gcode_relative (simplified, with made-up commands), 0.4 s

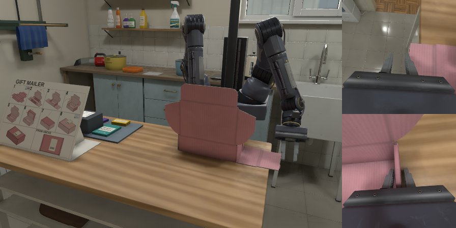R 520 -78 34, 66 -2 -75, -4 -100 0, 24. L 520 345 32, 64 5 -77, 2 -100 -5, 30. Base. Camera 1515 272 498, -88 -36 -32, -39 92 1

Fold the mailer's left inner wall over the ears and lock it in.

T1 G91 G1 X0.8 Y-1.1 Z-1.3 A-1.7 B1.4 C0.0 S34.1
T2 G91 G1 X0.3 Y-0.1 Z-0.2
